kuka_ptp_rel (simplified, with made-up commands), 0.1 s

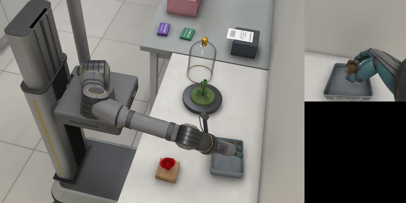R joints -105 -65 -101 74 -32 45 10, 597 -185 938, 16 60 -79, 96 -26 0, 42, tips 13 13 105, 18 67 105, 3 67 105. Torso joints 452. Base. Camera 499 -864 1890, -16 64 -75, 97 25 1

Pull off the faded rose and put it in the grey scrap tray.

PTP_REL {A1 -0.11, A2 -0.58, A3 -0.39, A4 0.24, A5 -0.25, A6 -0.63, A7 -0.26}
GRIP(27.2)
